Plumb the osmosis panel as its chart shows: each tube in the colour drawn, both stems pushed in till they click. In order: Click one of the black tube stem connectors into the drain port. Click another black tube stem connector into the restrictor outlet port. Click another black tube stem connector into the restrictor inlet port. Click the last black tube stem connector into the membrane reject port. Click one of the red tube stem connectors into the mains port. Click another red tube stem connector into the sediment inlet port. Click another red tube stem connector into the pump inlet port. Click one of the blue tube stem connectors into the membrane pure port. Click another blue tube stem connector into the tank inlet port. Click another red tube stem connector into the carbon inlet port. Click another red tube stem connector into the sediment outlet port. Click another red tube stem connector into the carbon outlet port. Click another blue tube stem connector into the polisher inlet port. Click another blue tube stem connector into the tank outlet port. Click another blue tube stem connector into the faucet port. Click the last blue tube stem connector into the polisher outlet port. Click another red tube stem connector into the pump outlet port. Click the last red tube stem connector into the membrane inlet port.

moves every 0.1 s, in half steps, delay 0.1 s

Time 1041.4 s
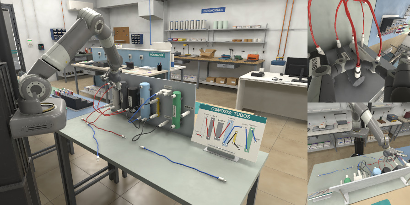C518 R424598641480578560437443553016t500480658i530620662m500519660r470615665e427490518

Rt500504500i500505496m500496500r500509492
Rt500505500m500495500
hold
Rt500504500m500495500
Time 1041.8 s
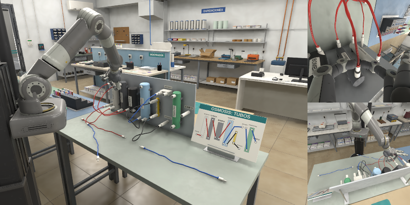C518 R424598641480578559437443553009t500483658i530623659m500515660r470624658e427490518

Rt500503500m500495500
Rt500503500m500495500
Rt500504500m500495500
Rt500504500
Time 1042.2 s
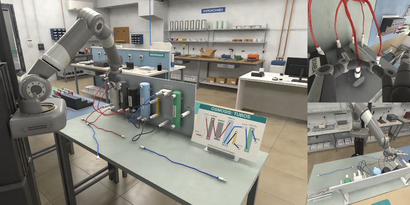C518 R424598641480578559437443553000t500486658i530623659m500510660r470625657e427490518

Rt500504500
Rt500505500m500495500
Rt500505499m500494499
Rt500501498m500498498
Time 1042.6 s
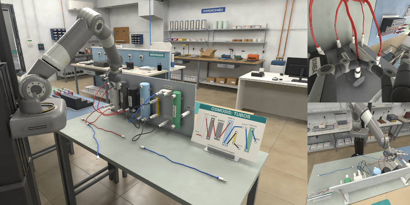C518 R424598641480578559437443553000t500489659i530623659m500509662r470625657e427490518

Rt500507495i500499500m500488493r500496503
R501502503t500513491i500496503m500480487r500493506
Rt500517489i500493506m500475482r500492506
R504500505i500494505r500492506
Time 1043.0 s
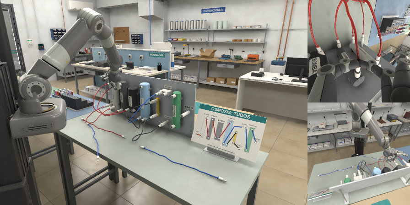C518 R424598641480578559437443553000t500489659i530617664m500509661r470620661e427490518

R508500510i500495504r500492506
R512500514i500495503r500492505
R516500516i500496503r500492505
R518500520i500498501r500492505e497508512
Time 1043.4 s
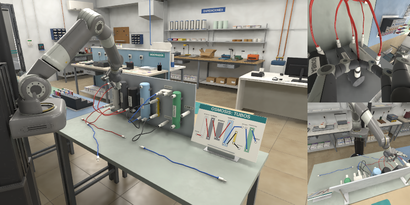C518 R424598642479578559437443553000t500489659i530608670m500509662r470610668e428491519

R523500523r500492505e499508513
R528498528r500492504e502510513
R531498530i500503498r500492504e505512512
R533498531t500516489r500493504e504510509
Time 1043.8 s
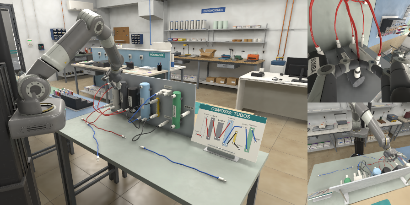C518 R424598642478578558437443553000t500489659i530603673m500509661r470600673e427491520

hold
hold
R536498533
R537498536504502498500
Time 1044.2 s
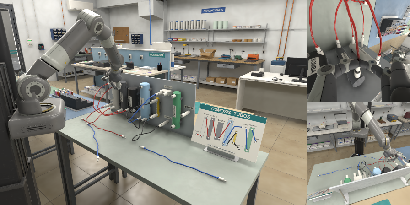C518 R424598642478578558437443553000t500489659i530605673m500509661r470595676e427492521

R537496536
hold
R536496538
R536498538
R537500536
hold
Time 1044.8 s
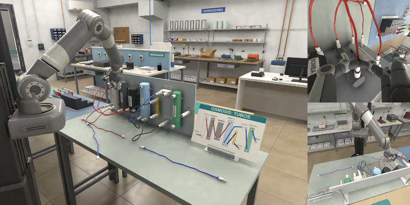C518 R424598642478578558438443553000t500489659i530605672m500509661r470595676e428492521

R540498535
R541498533
R540498535
hold
R537498536
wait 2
R532498528
R526498523
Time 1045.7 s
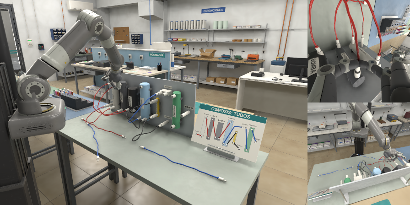C518 R424598642478578558438443553000t500489659i530605672m500509661r470595676e428492521

R519498516
R514498511
R518500513
R523498520
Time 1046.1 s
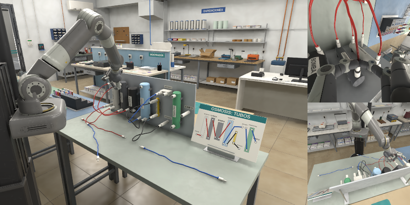C518 R424598642479578559437443553000t500489659i530605672m500509661r470595676e427491519

R531498530
R540498538
R542500539
R541500541
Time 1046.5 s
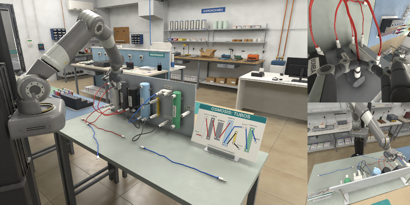C518 R424598642477578558438442553000t500489659i530605672m500509661r470595676e428492521

R538500541
R537498540
R538496541
R539494540
R542496539
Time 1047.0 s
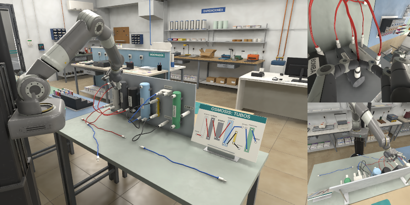C518 R424598642478578558438443554000t500488659i530605672m500509661r470595676e428492521

R543498537
hold
R540498538
R539498540
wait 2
R534498532
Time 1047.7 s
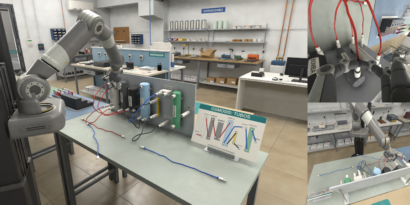C518 R424598642478578558438443553000t500488659i530605672m500509661r470595676e428492521

R527498525
R519500516
R513500510
R516500512
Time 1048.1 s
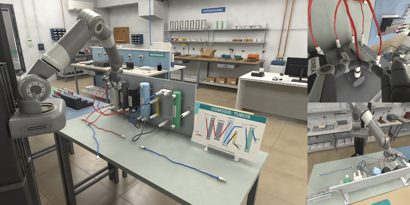C518 R424598642479578559438443553000t500488659i530605672m500509661r470595676e428491520

R523498520
R533498531
R544498540
R544496543
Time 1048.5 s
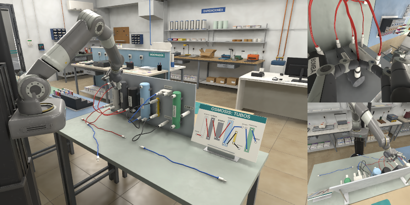C518 R424598642478578558438442553000t500488659i530605672m500509661r470595676e428492520

R543494544
R541496545
R539498544
R542500543m500475483
R543502542
